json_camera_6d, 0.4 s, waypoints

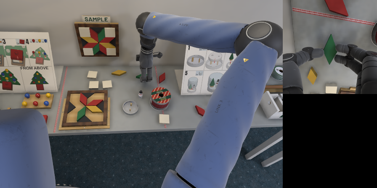R 12 -104 1100, -8 59 80, 17 80 -57, 26, tips 0 -26 159, 15 23 160, -15 22 160. Base. Camera 859, 7 -59 -80
{"arm": {"position": [0.012, -0.104, 1.100], "rotation": [0.982, -0.096, 0.165, 0.175, 0.802, -0.572], "gripper": 0.026, "thumb": [0.000, -0.026, 0.159], "index": [0.015, 0.023, 0.160], "middle": [-0.015, 0.022, 0.160]}, "base": [0.000, 0.000, 0.000]}

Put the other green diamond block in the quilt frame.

{"arm": {"position": [-0.043, -0.099, 1.048], "rotation": [0.914, -0.282, 0.290, 0.398, 0.756, -0.520], "gripper": 0.011, "thumb": [0.000, -0.020, 0.156], "index": [0.015, 0.018, 0.158], "middle": [-0.015, 0.018, 0.158]}, "base": [0.000, 0.000, 0.000]}
